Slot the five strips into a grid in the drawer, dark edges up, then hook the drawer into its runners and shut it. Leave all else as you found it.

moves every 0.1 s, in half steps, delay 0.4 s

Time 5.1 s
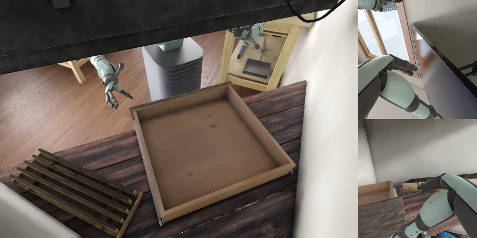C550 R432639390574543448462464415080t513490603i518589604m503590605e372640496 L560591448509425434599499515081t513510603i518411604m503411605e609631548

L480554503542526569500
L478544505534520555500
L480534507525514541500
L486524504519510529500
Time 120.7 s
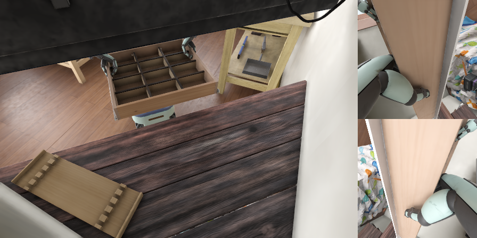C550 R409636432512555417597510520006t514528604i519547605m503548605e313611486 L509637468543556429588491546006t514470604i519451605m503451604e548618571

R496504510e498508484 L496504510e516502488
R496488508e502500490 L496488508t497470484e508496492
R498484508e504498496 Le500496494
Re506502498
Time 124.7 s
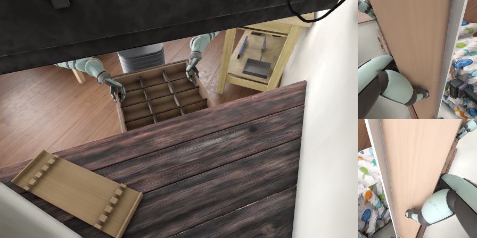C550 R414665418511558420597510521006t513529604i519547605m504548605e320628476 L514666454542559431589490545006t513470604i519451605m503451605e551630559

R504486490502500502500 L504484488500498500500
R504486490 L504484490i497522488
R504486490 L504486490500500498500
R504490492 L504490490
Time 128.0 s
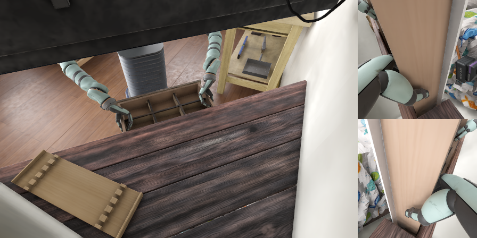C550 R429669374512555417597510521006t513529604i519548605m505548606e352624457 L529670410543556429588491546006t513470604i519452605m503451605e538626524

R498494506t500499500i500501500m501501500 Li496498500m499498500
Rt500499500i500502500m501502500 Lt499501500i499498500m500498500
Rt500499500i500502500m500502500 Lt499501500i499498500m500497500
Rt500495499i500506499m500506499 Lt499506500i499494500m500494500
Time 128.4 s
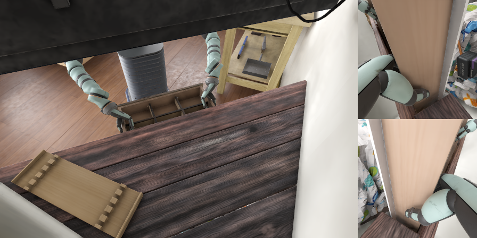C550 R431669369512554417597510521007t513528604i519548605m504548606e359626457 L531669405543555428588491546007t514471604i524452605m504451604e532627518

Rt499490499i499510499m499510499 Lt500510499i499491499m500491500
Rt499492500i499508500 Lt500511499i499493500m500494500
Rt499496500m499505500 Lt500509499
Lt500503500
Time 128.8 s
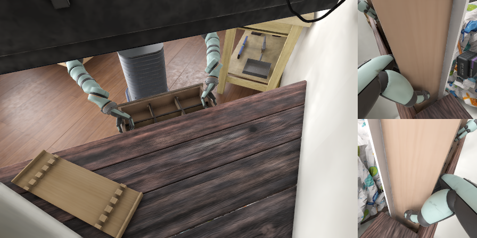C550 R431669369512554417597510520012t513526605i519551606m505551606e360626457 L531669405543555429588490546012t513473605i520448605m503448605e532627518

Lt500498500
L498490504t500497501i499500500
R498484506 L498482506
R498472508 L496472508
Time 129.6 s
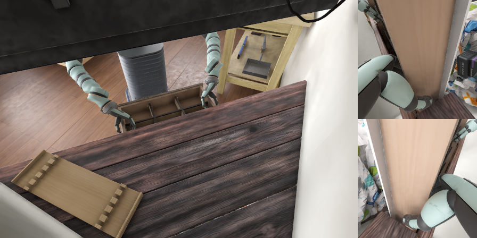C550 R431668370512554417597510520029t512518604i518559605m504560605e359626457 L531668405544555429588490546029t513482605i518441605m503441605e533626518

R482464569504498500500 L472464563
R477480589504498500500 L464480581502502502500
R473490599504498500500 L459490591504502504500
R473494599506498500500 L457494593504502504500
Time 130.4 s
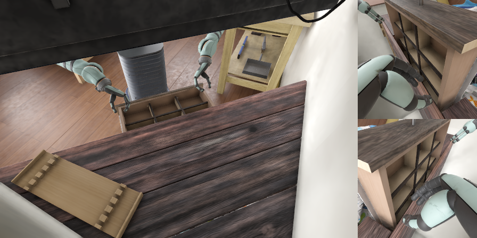C550 R425653392513556418597509521029t512518604i518559605m504560605e338613460 L522653427542557429589491545028t513481604i518441605m503441605e547617534

R484526562504498500500 L474526559
R491548534 L485548532502502502500
R498558512 L494558510
R500558500 L500556498
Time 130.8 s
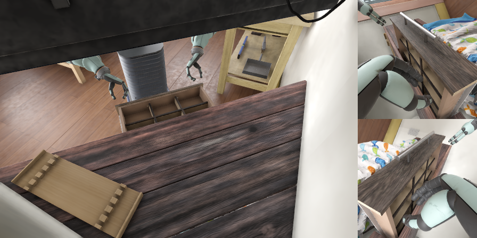C550 R419653413513559420597508523029t512518604i518559605m504560605e325613467 L513653447540559430590492544028t513481604i518441605m503441605e552617548

R500542498 L502542498
R500524500 L500526502
R500510502 L498510502
hold
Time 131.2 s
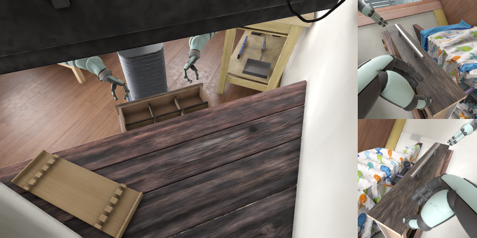C550 R418664420514560421597508523029t512518604i518559605m504560605e321619471 L510664452538560430590493543028t513481604i518441605m503441605e552623554

hold
hold
L500496502
hold
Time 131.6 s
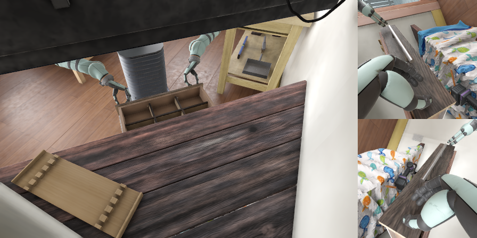C550 R418669419514560421597508523029t512518604i518559605m504560605e322624472 L510670452538560430590493543028t513481604i518441605m503441605e551627554

L502496502
L502496502
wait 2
R502498494 L502496494
R506498484502498500500 L506496484
R507496478 L507498478
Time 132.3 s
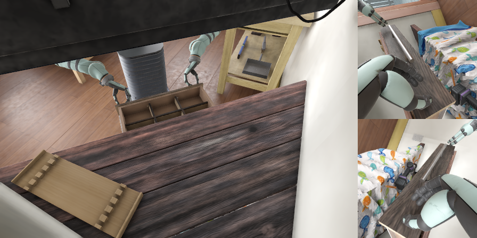C550 R418669419514560421597508523029t512518604i518559605m504560605e323624472 L511669452538560430590493543028t513481604i518441605m503441605e551627554

R509498474502500498500 L507498474
R513498464 L511498464502502500500
R517496451500500500500 L517496451m500498501
R520498441 L520496441500500500500
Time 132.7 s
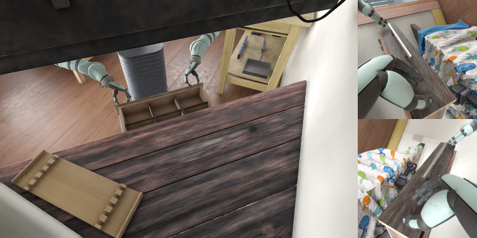C550 R419669417515561422597508524029t512518604i518559605m504560605e324623471 L511669449538560430590492543028t513481604i518441605m503441605e551627552

R524498437 L524496435
R524496435 L524496435m500498501
R522496435500500500500 L522496435
R522496437e565474468 L522496435
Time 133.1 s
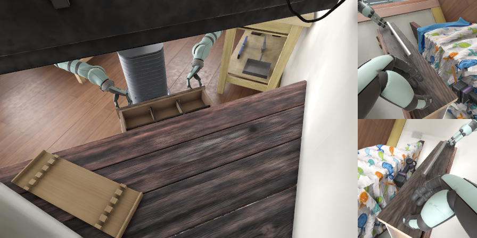C550 R422670407515561422597507524028t512518604i518559605m504559605e329621467 L514670440537561430591492542027t513481604i518441605m503442604e550624545

R522494435e567484472 L522496435
R524494433 L522494435m500500501
R524494435 L522496435m500501500
R522496443 L520494441m500501500
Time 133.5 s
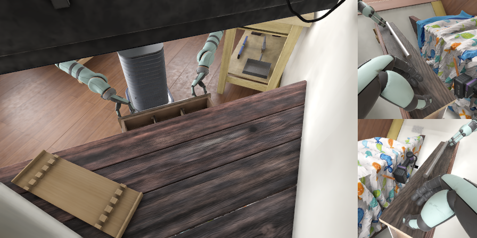C550 R427670392515561423597507525028t512518604i518559605m504560605e340616459 L520670425537561430591492542028t513481604i518441605m503440605e546620533

R519498451 L517496451
R513496468 L511496468
R507496482 L505496482
R504496488 L504496488
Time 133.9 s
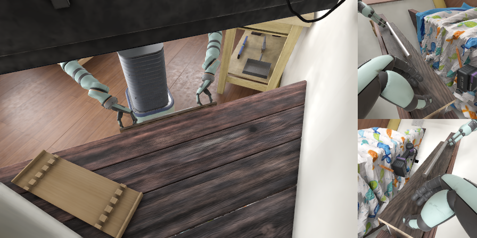C550 R432670377515562423597507525028t512518604i518559605m504560605e354617455 L525670410537561430591492542028t513481604i518441605m503440606e538620521

R504496492 L504496490
R504496492 L502496492
R504496494 L502496494m500499500
R502496496 L502496496
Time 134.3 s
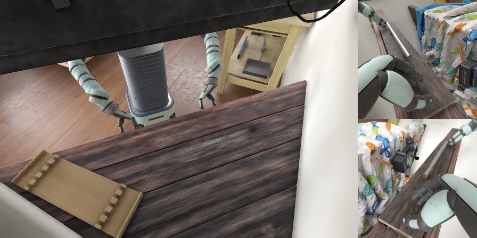C550 R435670369515562423597507525028t512518604i518559605m504559605e365623455 L528670403537561430591492542028t513481604i518441605m503441606e530624514

R502496496m499501501 L502496496
hold
L502496498
Rm498503502
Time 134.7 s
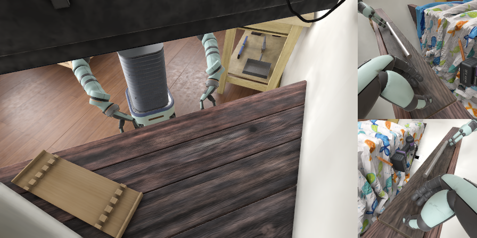C550 R436670367515562423597507525028t512518604i518559605m504559605e370624455 L528670400537561430591492541028t513481604i518441605m504441605e525625510

Lm498497502
Rm498504502 L502496500
R496494504 L500496508
R492492516t500497500i500504500m498508502 L497494518t500503500i500497500m498494502
R487490538502502502500t500491500i500509500m498515501 L487490536502498502500t500508500i500491500m498488501
R480486559506500502500t500486501i500514500m500516500e430466496 L480484557506498502500t500514500i500486500m500486499
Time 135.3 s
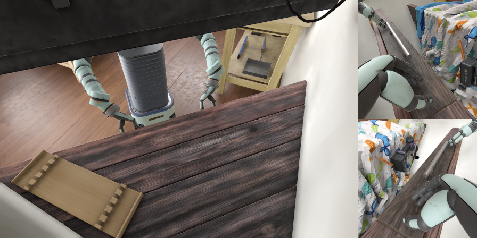C550 R436670367516561423596507525028t512518604i518559605m504558604e372624455 L528670400537561430591492541027t513481604i518441605m505442604e524625509

R476476569512500504500t500487500i500513500e436450498 L476476569512500504500t500514500i500487500m501488499e551454539
R476470573518500505500m501505499e448444500 L474470573518502507500e543448533
R476468571522500507500 L474470571522500509500
R474470569524500509500 L474472569524500509500
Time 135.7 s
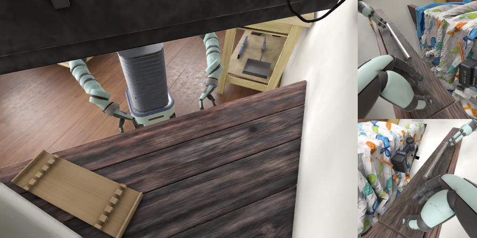C550 R435670370514562423597508524035t512516604i518563605m502565606e364622455 L528670403537562431590492542034t513483604i518438605m502436606e530624514

R476472567524500509500m501500500 L476470567522500507500i500499500
R480474563522498507500 L478472561520500507500
R483478547516500506500 L483478547516500506500
R489484530510500504500 L489486530512502504500
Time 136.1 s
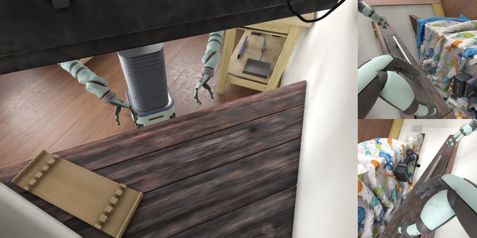C550 R430665385512571431596508525059t512504604i518575606m503576605e350609455 L522665418535571439591491541059t513497605i518425605m503424605e541612523

R494492516 L494492514
hold
hold
hold
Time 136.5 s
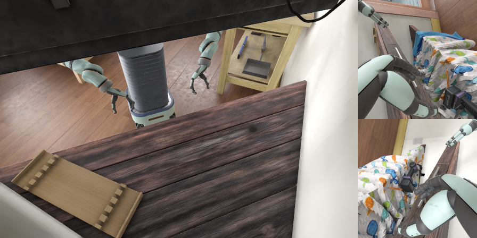C550 R425660398508581442596510526060t512503604i518576606m504576605e343601457 L518660431531580449591490540060t513497604i518424606m503424605e546605529

hold
hold
hold
R500496504
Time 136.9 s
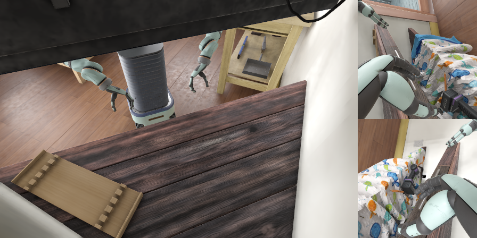C550 R425659399507582444596510527060t512503604i518576606m504576605e342600457 L517660432530582451591490539060t513497604i518424606m503424605e546604529

hold
hold
R500496502
hold
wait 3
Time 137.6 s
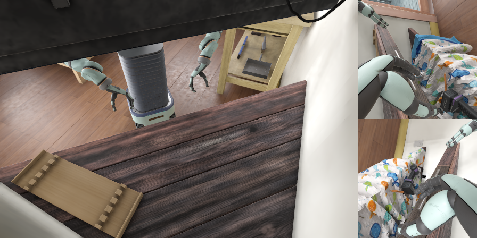C550 R425659399507582444596510527060t512503604i518576606m504576605e342600457 L517660432530582451591490539060t513497604i518424606m503424605e546604529

hold
hold
hold
hold
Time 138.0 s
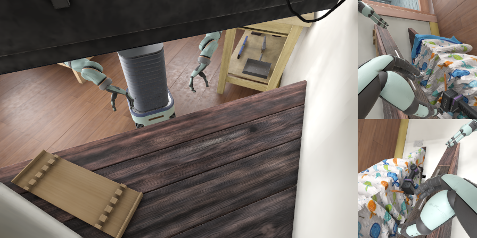C550 R425659399507582444596510527060t512503604i518576606m504576605e342600457 L517660432530582452591490539060t513497604i518424606m503424605e546604529

done
